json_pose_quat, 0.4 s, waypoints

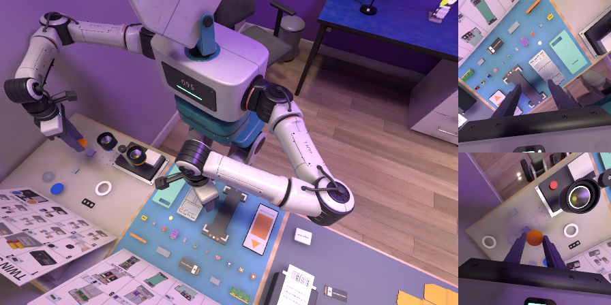R 449 -299 124, 0 0 -100, 52 86 0, 44. L 351 200 147, 0 0 -100, -39 -92 0, 72. Base. Camera 495 387 826, -41 -27 -87, -58 81 2
{"right": {"position": [0.449, -0.299, 0.124], "rotation": [0.001, 0.269, 0.963, -0.001], "gripper": 0.044}, "left": {"position": [0.351, 0.200, 0.147], "rotation": [0.000, 0.980, -0.200, 0.000], "gripper": 0.072}, "base": [0.000, 0.000, 0.000]}

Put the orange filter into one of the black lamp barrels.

{"right": {"position": [0.451, -0.247, 0.200], "rotation": [0.000, 0.270, 0.963, 0.000], "gripper": 0.041}}
